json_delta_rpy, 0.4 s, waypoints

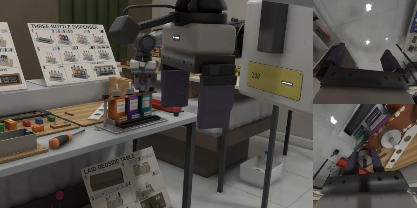R 232 -587 140, 0 0 -100, 98 -18 0, 33. L 506 347 294, 0 0 -100, 0 -100 0, 94. Base. Camera 719 740 400, -37 -90 -23, -93 38 4

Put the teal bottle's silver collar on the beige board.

{"right": {"position": {"x": -0.8, "y": 0.0, "z": 2.2}, "rotation": {"roll": -0.1, "pitch": 0.0, "yaw": 54.6}, "grip": 0.00}, "left": {"position": {"x": 0.1, "y": -0.3, "z": 0.3}}}
